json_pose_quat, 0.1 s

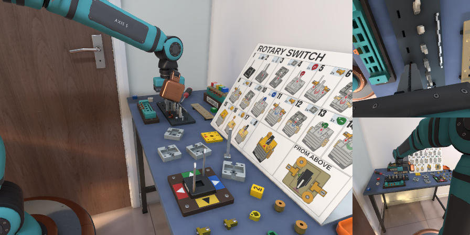R 607 246 821, 0 -1 -100, 99 12 0, 3. Camera 487 -517 1119, 17 90 -40, 98 -19 0
{"arm": {"position": [0.607, 0.246, 0.821], "rotation": [0.002, 0.662, 0.749, -0.002], "gripper": 0.003}}

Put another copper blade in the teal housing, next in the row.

{"arm": {"position": [0.572, 0.255, 0.841], "rotation": [0.002, 0.662, 0.749, -0.001], "gripper": 0.000}}
